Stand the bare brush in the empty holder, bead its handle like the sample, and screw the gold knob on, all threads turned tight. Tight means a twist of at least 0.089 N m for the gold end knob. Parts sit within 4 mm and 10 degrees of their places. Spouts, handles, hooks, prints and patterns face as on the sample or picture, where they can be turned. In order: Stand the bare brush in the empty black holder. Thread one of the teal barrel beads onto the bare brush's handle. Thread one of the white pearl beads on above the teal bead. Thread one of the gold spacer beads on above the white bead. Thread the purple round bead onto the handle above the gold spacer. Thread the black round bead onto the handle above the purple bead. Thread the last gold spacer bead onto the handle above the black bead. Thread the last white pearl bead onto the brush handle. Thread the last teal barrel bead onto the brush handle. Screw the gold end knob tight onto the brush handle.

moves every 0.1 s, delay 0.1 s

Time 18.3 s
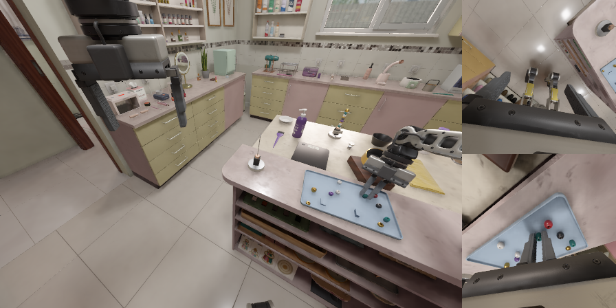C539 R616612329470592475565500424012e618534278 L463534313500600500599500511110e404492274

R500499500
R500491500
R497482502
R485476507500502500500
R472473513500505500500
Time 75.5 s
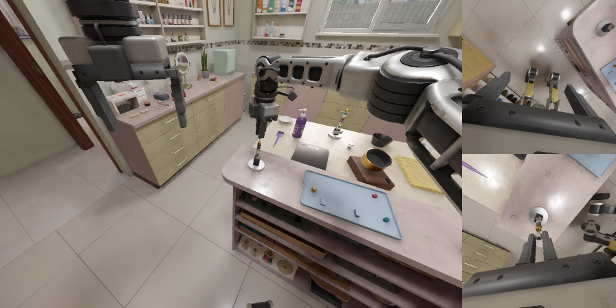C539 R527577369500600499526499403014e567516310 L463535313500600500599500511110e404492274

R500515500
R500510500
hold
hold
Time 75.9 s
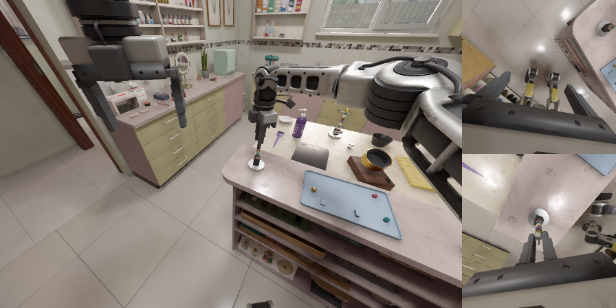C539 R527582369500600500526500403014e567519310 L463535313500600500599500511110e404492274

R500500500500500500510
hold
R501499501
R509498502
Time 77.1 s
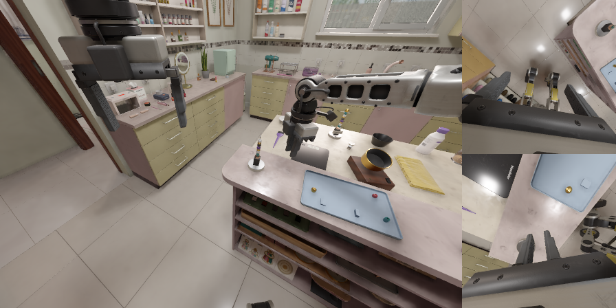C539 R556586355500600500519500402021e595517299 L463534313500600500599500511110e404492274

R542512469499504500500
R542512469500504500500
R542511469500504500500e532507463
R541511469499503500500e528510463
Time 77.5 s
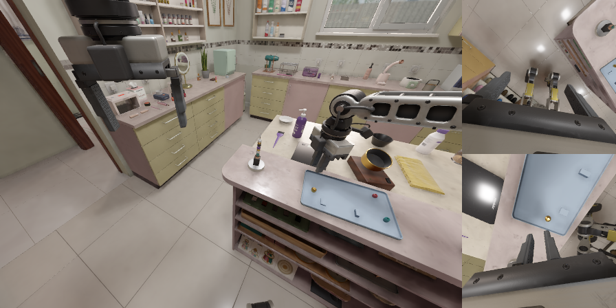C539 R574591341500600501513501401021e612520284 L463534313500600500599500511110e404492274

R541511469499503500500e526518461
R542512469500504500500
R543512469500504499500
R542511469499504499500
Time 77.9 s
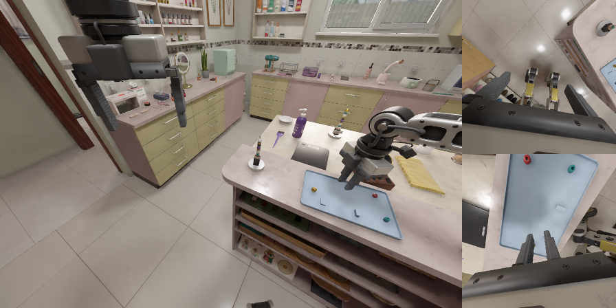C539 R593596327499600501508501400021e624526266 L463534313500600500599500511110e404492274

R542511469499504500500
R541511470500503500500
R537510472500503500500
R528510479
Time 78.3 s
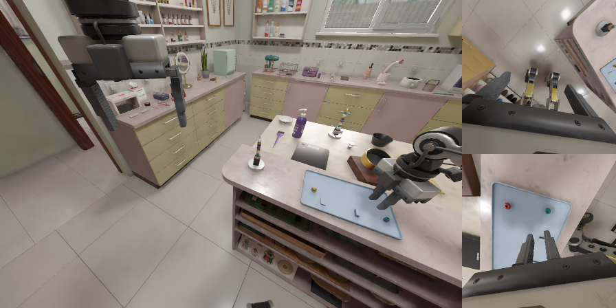C539 R611601314499600500503500400021e629534247 L463534313500600500599500511110e404492274

R518511487500502499500
R509511494
R504511497
R502507499
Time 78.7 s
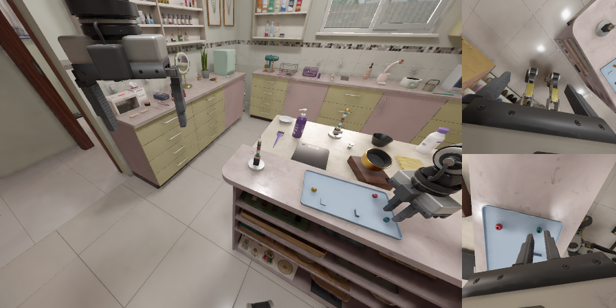C539 R618606308500600501500501400021e629537238 L463534313500600500599500511110e404492274

hold
hold
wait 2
R500506500
R500512500
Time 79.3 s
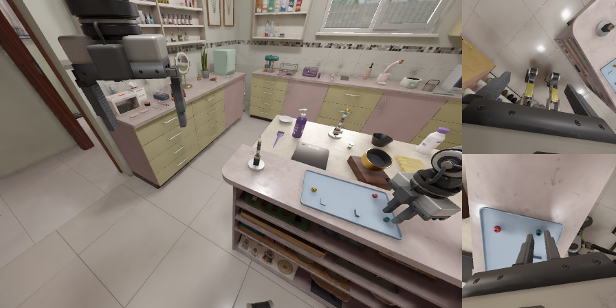C539 R618607308500600500500500400021e629537238 L463534313500600500599500511110e404492274

R500513500
R500510500
R500506500
hold
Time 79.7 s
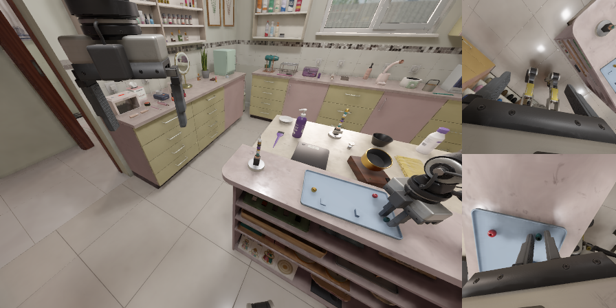C539 R618612308500600500500500400021e629536240 L463534313500600500599500511110e404492274

hold
R500500500499500500488
hold
R500500500500500500500
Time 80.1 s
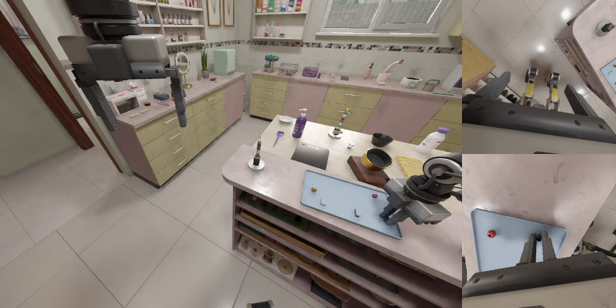C539 R618612308500600500500500400012e629536240 L463534313500600500599500511110e404492274

hold
R500498500
R499491500
R497482502
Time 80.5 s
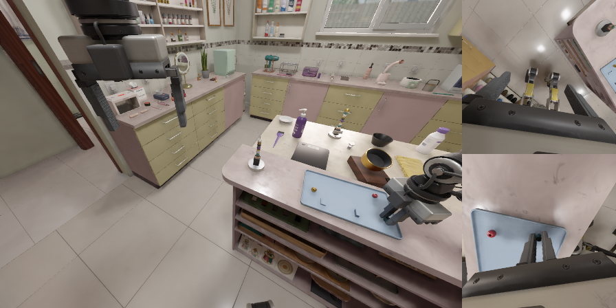C539 R618612308500600500500500400012e629536240 L463534313500600500599500511110e404492274

R485476510500497500500
R473475519500494500500
R464477525500493500500
R459480527500492500500
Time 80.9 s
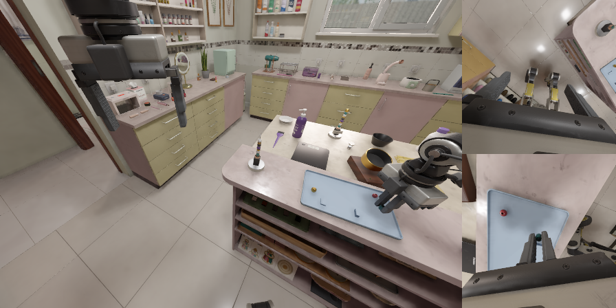C539 R610602314500600500506500400012e629535244 L463534313500600500599500511110e404492274

R458482528500492500500
R458482528500492500500
R458482528500492501500
R458482527500492501500e481483541
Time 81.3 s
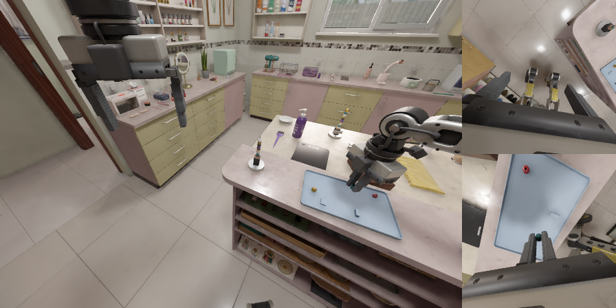C539 R591593326500600500518500402012e626529261 L463534313500600500599500511110e404492274

R459482528500492500500
R458481528500492500500
R458482528500492500500
R459482528501492500500
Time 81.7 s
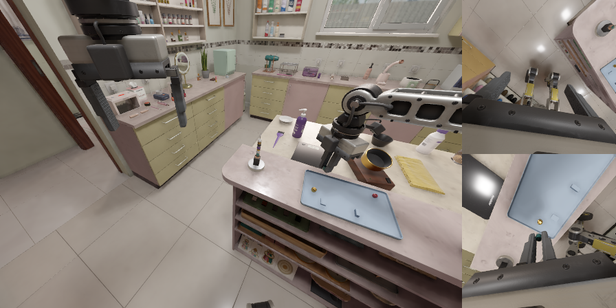C539 R573585339500600499530499405012e616522279 L463534313500600500599500511110e404492274

R458482528501492501500
R458482528500492501500
R458482528500492500500
R459482528500492500500e458489526
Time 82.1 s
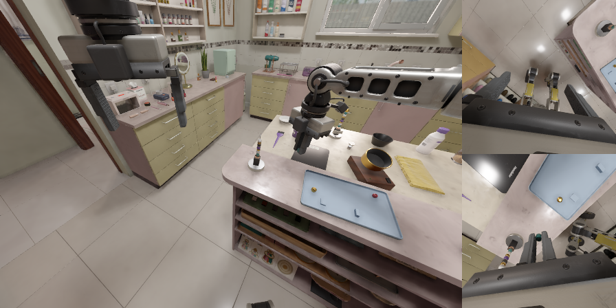C539 R554577351500600499541499409012e602518294 L463534313500600500599500511110e404492274

R459483527501492500500
R460485526501492500500
R465490523500493500500
R471494520500494500500
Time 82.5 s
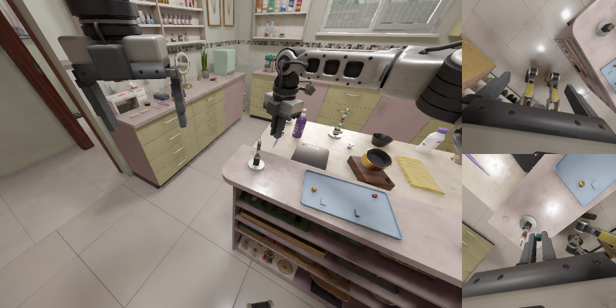C539 R537570363500600500552500415012e582514305 L463534313500600500599500511110e404492274

R478498516501496500500
R483500512501497500500
R491501506
hold
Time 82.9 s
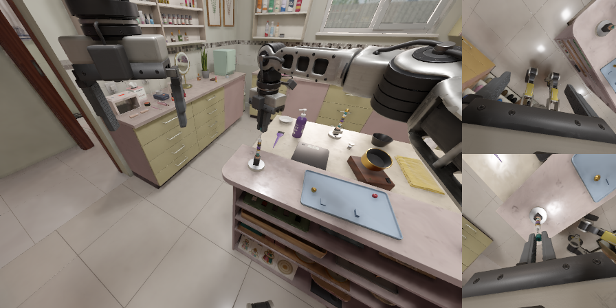C539 R527570369500600500557500418012e568516309 L463534313500600500599500511110e404492274

hold
hold
hold
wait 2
R500506501
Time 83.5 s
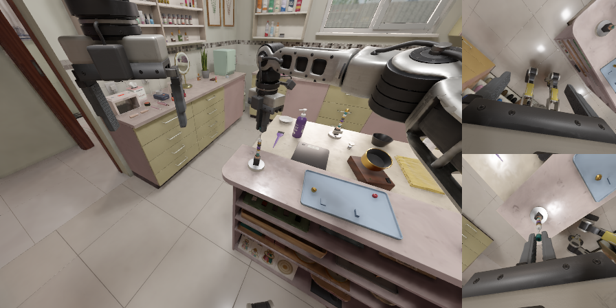C539 R527570369500600500557500418012e567516309 L463534313500600500599500511110e404492274

R501512501
R501513500
R500511500
R500512500
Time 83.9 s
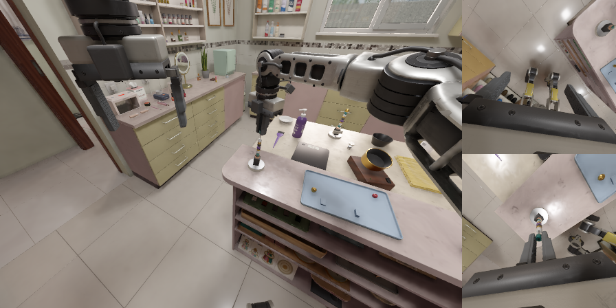C539 R528573369500600500557500418012e568518310 L463534313500600500599500511110e404492274

R500514500
R500509500
hold
R500500500
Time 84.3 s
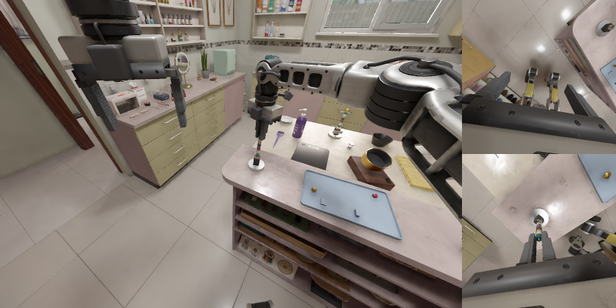C539 R528578369500600500557500418012e568520310 L463534313500600500599500511110e404492274

hold
R500500500500500500509
hold
R501500501 L501501501500500500460
R508498505 L506506505502501500460
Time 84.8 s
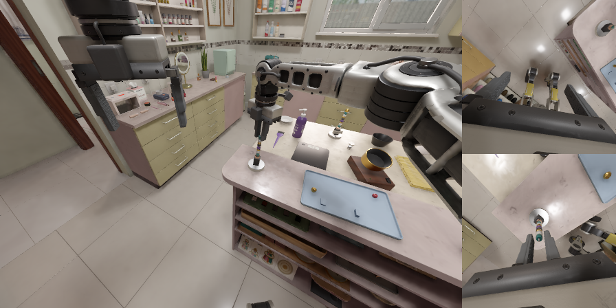C539 R528578369500600500557500418021e568520310 L463534313500600500599500511110e404492274

R516499508500499500504 L512514510504502500460
R527506498500497500500 L520523516506503499469
R535514484500495500500 L526530522508505499500
R538519474500494500500 L530534524509506499500
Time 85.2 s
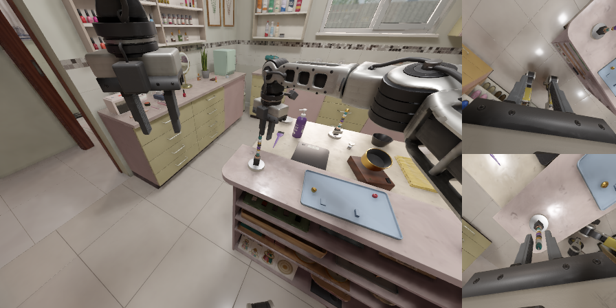C539 R534579370500600500559500419025e572520309 L469540317501600506600499508040e407494278

R537521469500494500500 L532535525510506499500e520509518
R537523467500494500500 L532536526511505498500e522510518
R537523467499493501500 L532535527511505498500e523512518
R536523466499493500500 L532535527510506498500
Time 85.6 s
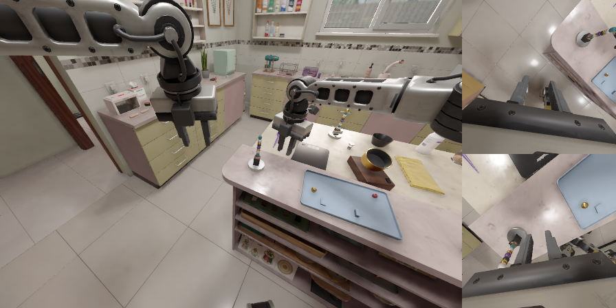C539 R551588358500600501566500425025e594522300 L482556328503598520600497499040e416499286

R536522467500493500500 L532535527510506499500
R535522468500494500500 L532535526511505499500
R532521471499494500500e526504472 L532535527512506498500
R524518479499495500500e517503480 L532535527513507498500
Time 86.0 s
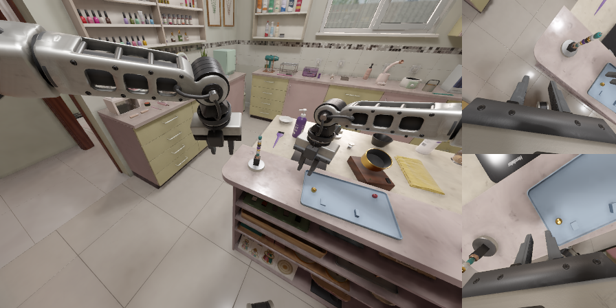C539 R567598343500600501573501432025e610526287 L496571340507594534599496490040e427506294

R514514487 L532535528515508498500
R508513493500499500500 L533534528516508498500
R503512497 L533534527515508498500
R501507499 L531532526515508498500
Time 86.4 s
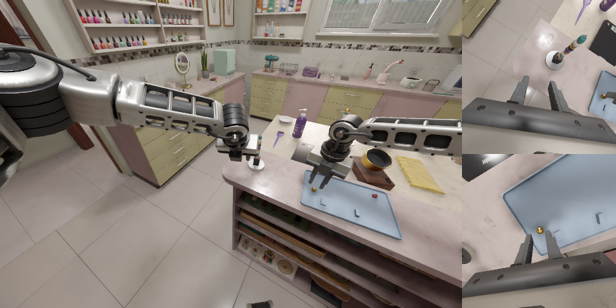C539 R574605336499600500577501436025e615528281 L511587352514585551597497478040e439516299

L528529524514508498500
L522522518511506498500
L515515512507503499500
L507507507504501499500
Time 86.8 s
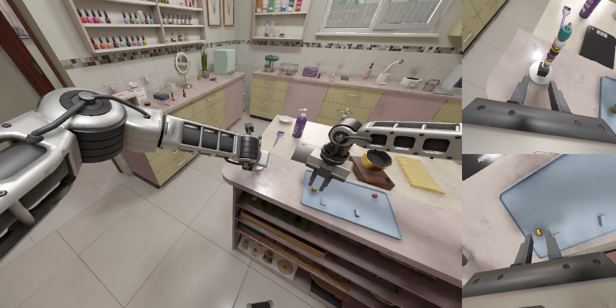C539 R574607336500600500577501436025e615529281 L523599361523573564594499467040e450528300

hold
hold
hold
hold
